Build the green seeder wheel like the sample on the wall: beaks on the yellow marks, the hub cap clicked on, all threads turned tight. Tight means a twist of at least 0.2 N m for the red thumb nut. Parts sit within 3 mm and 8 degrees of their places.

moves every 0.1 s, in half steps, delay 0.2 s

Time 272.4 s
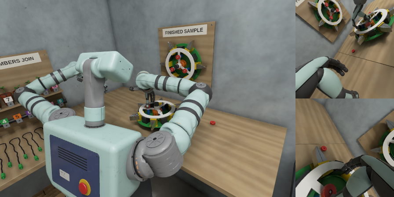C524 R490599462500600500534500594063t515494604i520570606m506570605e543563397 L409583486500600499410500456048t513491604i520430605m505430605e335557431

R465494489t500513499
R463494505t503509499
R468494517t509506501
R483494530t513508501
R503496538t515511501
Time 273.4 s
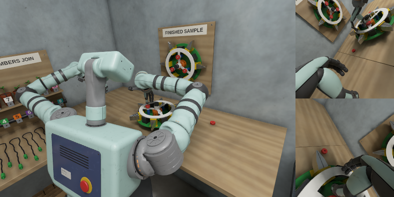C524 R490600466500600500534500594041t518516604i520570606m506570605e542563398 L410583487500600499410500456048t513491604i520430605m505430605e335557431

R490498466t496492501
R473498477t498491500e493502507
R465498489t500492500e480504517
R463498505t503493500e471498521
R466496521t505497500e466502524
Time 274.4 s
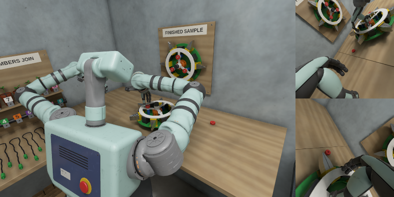C524 R485600466500600500534500594052t517505604i520570606m506570605e538563400 L409583486500600499410500456048t513491604i520430605m505430605e335557431

R539498471t492504500
R518498461t490497500
R496498460t491493500
R472498475t496495500
R463498490t500497500
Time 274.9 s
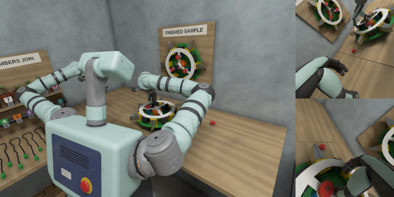C524 R492600461500600501534500594044t513513604i520570606m506570605e545563395 L410583486500600499410500457048t513491604i520430605m505430605e335557431

R475498497
Rt505500501
Rt506501501
hold
R498496501t505502500
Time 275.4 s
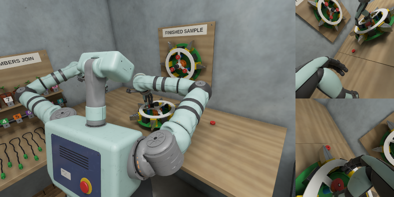C524 R486600459500600500534500594050t510507604i520570606m506570605e542561397 L409583486500600499410500457048t513491604i520430605m505430605e335557431

R488496510t505503500
R481496522
R490496530t504505500
R508498531t502506500
R524498520t500504500
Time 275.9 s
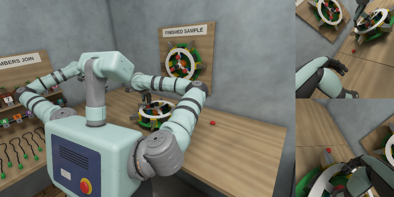C524 R483599463500600500534500594049t516508605i520570606m506570605e538561400 L409583486500600499410500456048t513491604i520430605m505430605e335557431

R534496505501500502500t498502500
R534496486t496500500
R528498473t494498500
R513498464t493495500
R494498461t494492500
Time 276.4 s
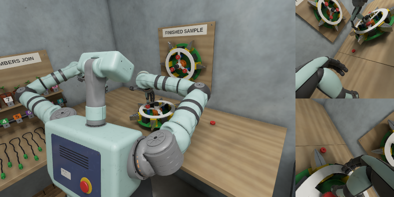C524 R490599465499600500534500594042t517515604i520570606m506570605e541563398 L409583486500600499410500456048t513491604i520430605m505430605e335557431

R476498473t497491500
R464496487t500492500
R464496506
R472498520t505497501
R489498528t507501501e480518520
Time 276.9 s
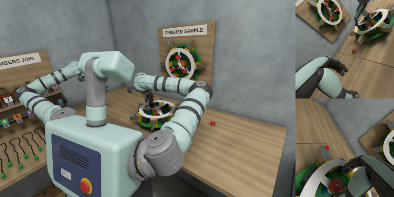C524 R486599460500600500534500594051t507506604i520570606m506570605e542561397 L409583486500600499410500457048t513491604i520430605m505430605e335557431

R508498531t506505501
R527498521t504508500
R536496505t501509500
R539496487t496509500
R536498470
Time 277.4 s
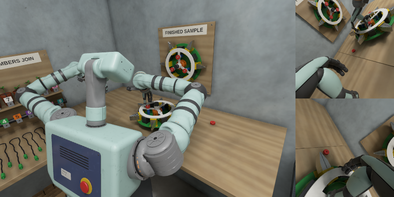C524 R487600467499600500534500594050t521507604i520570606m506570605e540563399 L409583486500600499410500456048t513491604i520430605m505430605e335557431

R518500461t491500500
R494498461t492495500
R472496475t495494500
R461496491t498495500
R460498508t502495500
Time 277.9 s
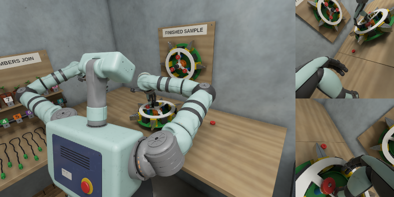C524 R490600460499600501534500594044t511513604i520570606m506570605e545563395 L410583486500600499410500457048t513491604i520430605m505430605e335557431

R466498521t506497501
R484498531t509502501
R506498532t507506501
R529498520t504506500
R540496503
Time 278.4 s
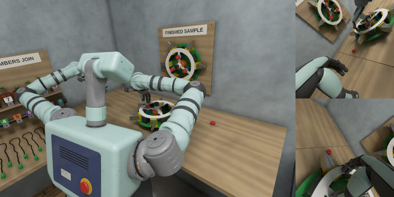C524 R483600465500600500534500594052t512505604i520570606m506570605e538562400 L409583486500600499410500456048t513491604i520430605m505430605e335557431

R540496484t498502500
R535498469t494500500
R516498462t493496500
R494498461t492492500
R474496474t496493500
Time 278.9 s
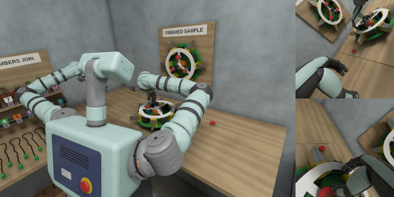C524 R492600463499600500534500594041t516516604i520570606m506570605e544563397 L409583486500600499410500456048t513491604i520430605m505430605e335557431

R461496491
R461498510t502498500e468506525
R469498522
R486498530t507504501
R506498532t505506501
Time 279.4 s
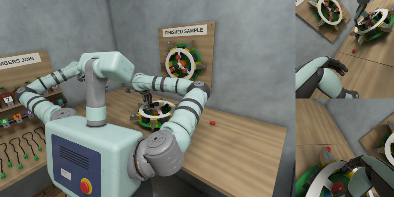C524 R484600461500600500534500594054t507503604i520570606m506570605e541561398 L409583486500600499410500457048t513491604i520430605m505430605e335557431

R528498518t503506500
R542496502
R540496484t498502500
R535498469t494499500
R516498462t493495500
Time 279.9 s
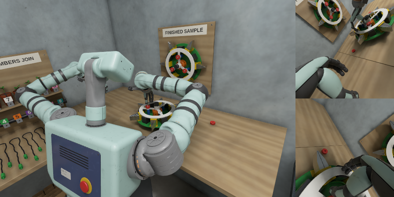C524 R489600466499600500534500594045t518512604i520570606m506570605e540564399 L409583486500600499410500456048t513491604i520430605m505430605e335557431

R495498463t495493500
R473496477t498495500
R460496492t500498500
R461498510t502499500
R467496523t507500501
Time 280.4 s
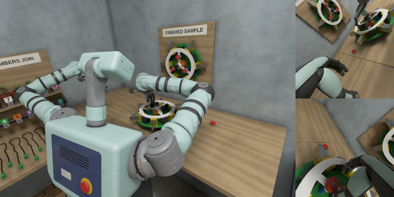C524 R488600459500600501534500594048t509509604i520570606m506570605e544562396 L409583486500600499410500457048t513491604i520430605m505430605e335557431

R481496531t513503502
R500496533t516508502
R525498524t512513501
R540500508t504509500
R543496485t497502500
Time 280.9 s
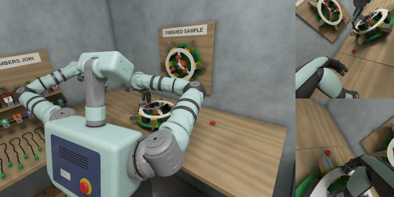C524 R484600466500600500534500594051t516506605i520570606m506570605e538562400 L409583486500600499410500456048t513491604i520430605m505430605e335557431

R535494469t495499500
R513496461500500500500t492495500e523504483
R491498463t494493500e508502495
R472498478t497494499
R465498489t500502500i500498500m499497500
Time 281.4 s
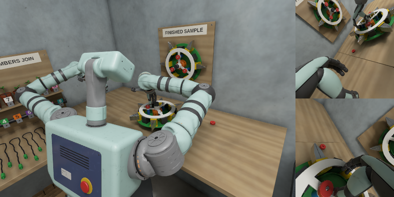C524 R491600461499600500534500594046t513511605i520570606m506570605e545563396 L410583486500600499410500457048t513491604i520430605m505430605e335557431

R474496488t502500500i500496500m499495500
R487496482t504501500m500495500
R493496481i500495500m500495500
R497496483500494500500t502505500i500498500m500498500
R498498489500460500500t501516498i500493498m500494498
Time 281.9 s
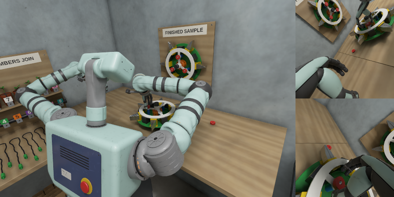C524 R485600457500600500534500594044t512509604i520566606m505565605e542561397 L409583486500600499410500456048t513491604i520430605m505430605e335557431

R500498496500424500500t500505500i500498500m500499500
R503498498500408500500t500504500i500497500m500497500
R503496498501406502500t500497501i500502501m500502501e526584486
R501496497501406502500
R501498497500406500500
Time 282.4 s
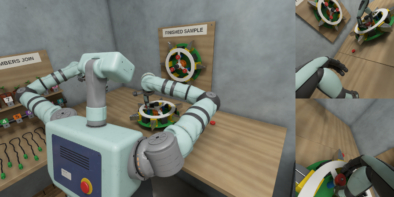C524 R485600456500600499478501597031t513517604i520561605m505561605e550572393 L410583486500600499410500457048t513491604i520430605m505430605e335557431

R501498497502404499500
R501498497503412501500e473536521
R501498497503446501500
R501498497500480500500
hold
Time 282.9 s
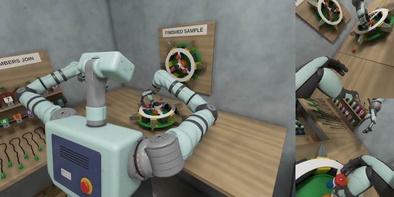C524 R485600456499600500412499547034t513516605i520563606m505562605e548587395 L409583486500600499410500456048t513491604i520430605m505430605e335557431

hold
R501498497502462499500
R501498497502426499500t500504500i500496500m500497500
R499498498500442500500t500506500i500494500m500495500
R499496498500476500500i500494500m500495500
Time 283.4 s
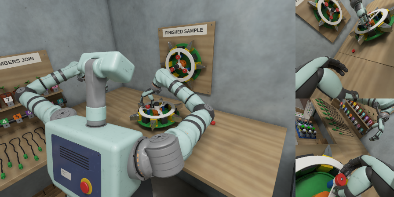C524 R485600455500600500402500518033t513517605i520562606m505562605e544587398 L409583486500600499410500456048t513491604i520430605m505430605e335557431

R502496496500494500500t500505500i500494500m500495500
Rt499500500i500494500m500495500
Rt500499500i500497500m500495500
Rt500502500i500497499m500499500
Rt501515496i499491497m500495497
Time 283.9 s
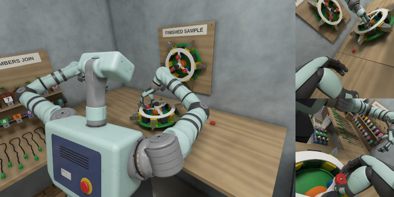C524 R485600456499600500400499507022t512521605i520555606m505555606e542586400 L409583486500600499410500456048t513491604i520430605m505430605e335557431

Rt503527491i498486495m499489495
R501496497502506499500t504533486i497482493m499485493
R501496497502534499500t504531486
R501496497500566500500t503531486i497481493m500485493
R502496499500580500500e534502471
R503496501501578502500t507531486i498482493
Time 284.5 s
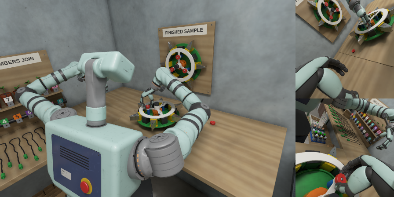C524 R485600455500600500402500518017t512524604i519553605m505554605e544586398 L409583486500600499410500457048t513491604i520430605m505430605e335557431

R504496502501550502500t511531486m499483492
Rt514531486i497485494
Rt516531486
hold
R506496501500506500500t517531486m497482492
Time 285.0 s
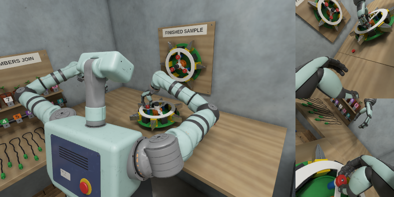C524 R484600455499600500423500564014t504525603i521550605m507555605e550585393 L409583486500600499410500456048t513491604i520430605m505430605e335557431

R506496501500528500500t518531485
R506496501502550499500
R506496501502560499500t519531485i497485493
R507496503500558500500
R502494499500538500500t520531485i496482492m500484492
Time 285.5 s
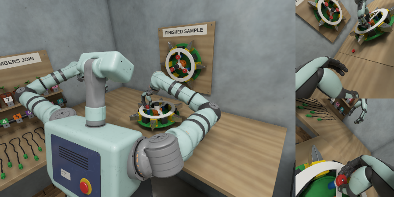C524 R484600455499600500436500577014t504526603i521550605m505554605e551583392 L409583486500600499410500457048t513491604i520430605m505430605e335557431

R500494496
hold
Rt520530485i494480491m499487493
R500496496
R500496496
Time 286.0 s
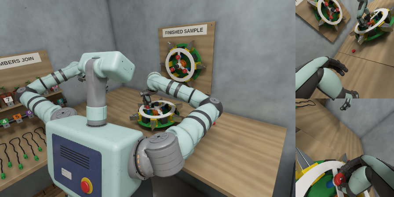C524 R485600456499600500459500591012t506527603i523552605m505551604e552578392 L410583487500600499410500457048t513491604i520430605m505430605e335557431

Rt519530484i500479491m500491495
Ri502480492m500495498
Ri500478491m500497499
Rt504527487i496481493m500498499
hold
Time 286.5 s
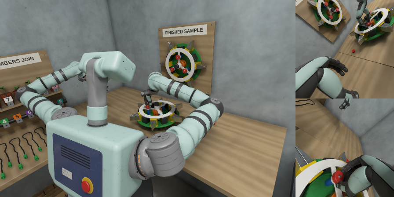C524 R487600456500600500460500592007t513528603i521555606m504542600e552578391 L410583486500600499410499457048t513491604i520430605m505430605e334557431

hold
R487494494500494500500t505517493i499487496
R487494494498490501500t503503499i503496499m500500501
Rt503499500i503500500m500501500
R486492492t502499500i501501500m500502500
